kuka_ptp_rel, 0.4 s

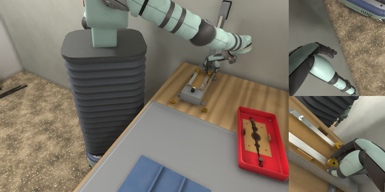R joints 65 26 -66 40 141 -103 -82, 498 -135 840, 0 0 -100, -67 74 0, 19, tips 13 23 104, 20 55 105, 5 54 105. L joints -28 10 0 51 0 -30 0, -102 383 500, -68 30 -67, -70 0 71, 81, tips 13 10 103, 18 -89 104, 3 -89 105. Torso joints 311. Base. Camera -2 -906 1366, 15 75 -64, 98 -17 3

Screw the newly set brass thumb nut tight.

R: PTP_REL {A1 -5.78, A2 13.99, A3 -2.15, A4 25.08, A5 -12.08, A6 33.48, A7 23.45}
R: GRIP(1.6)
R: SET_thumb({thumb_x 1.5, thumb_y 12.6, thumb_z -6.8})
R: SET_index({index_x -1.0, index_y -7.4, index_z -3.2})
R: SET_middle({middle_x -0.9, middle_y -7.4, middle_z -3.6})
L: PTP_REL {A1 -0.17, A2 0.03, A3 -0.03, A4 0.31, A5 0.14, A6 -0.10, A7 -0.05}
